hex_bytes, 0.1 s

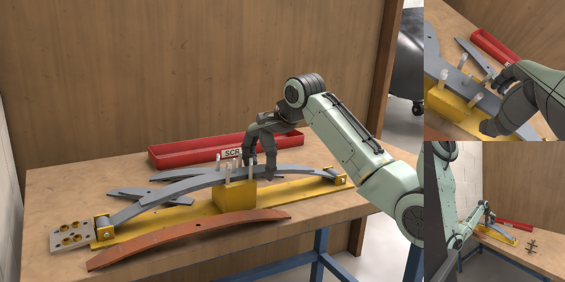R 126 414 901, -3 100 0, -40 -1 91, 74, tips 19 10 149, 31 102 150, 8 102 150, -14 48 79. Base. Camera 516, 0 35 94, 100 0 0

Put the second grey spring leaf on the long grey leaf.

8018007CF8008008005AF800800800800800800800800800800800800800800800
